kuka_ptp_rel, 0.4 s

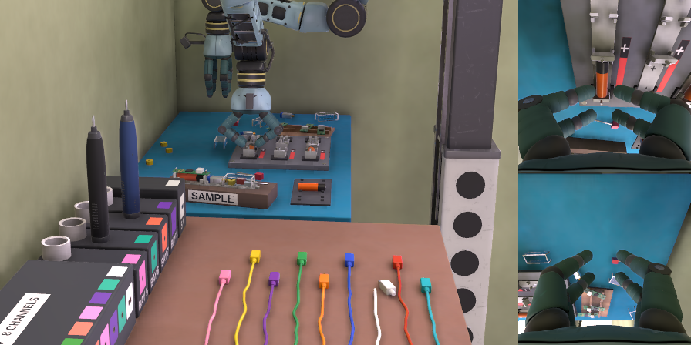R joints 8 2 3 94 1 -103 87, 441 -267 97, 0 -1 -100, 0 -100 1, 31, tips 18 -24 131, 19 24 131, -19 24 131, -19 -23 131. L joints 71 4 -126 85 -110 61 -85, 335 26 29, 0 14 -99, -100 -2 0, 19, tips 19 18 109, 19 -18 109, -19 -18 109, -19 17 109. Torso joints 905. Base. Camera 160 1763 526, 9 -95 -30, -100 -9 0

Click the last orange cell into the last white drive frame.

R: PTP_REL {A1 -0.05, A2 0.00, A3 0.00, A4 0.10, A5 0.00, A6 -0.03, A7 0.00}
R: GRIP(31.0)
L: PTP_REL {A1 4.33, A2 18.77, A3 -0.19, A4 25.55, A5 -6.61, A6 3.14, A7 36.44}
L: GRIP(19.3)
L: SET_ring({ring_x 0.0, ring_y 1.1, ring_z -0.1})
